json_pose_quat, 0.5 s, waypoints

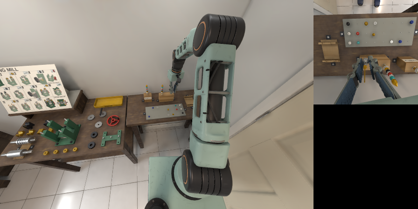R 587 -3 155, 1 0 -100, -34 94 0, 18. Base. Camera -5 134 734, 62 -1 -79, -2 -100 0
{"arm": {"position": [0.587, -0.003, 0.155], "rotation": [0.005, -0.174, 0.985, 0.002], "gripper": 0.018}, "base": [0.000, 0.000, 0.000]}

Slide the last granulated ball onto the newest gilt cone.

{"arm": {"position": [0.636, -0.001, 0.214], "rotation": [0.004, -0.174, 0.985, 0.002], "gripper": 0.015}}
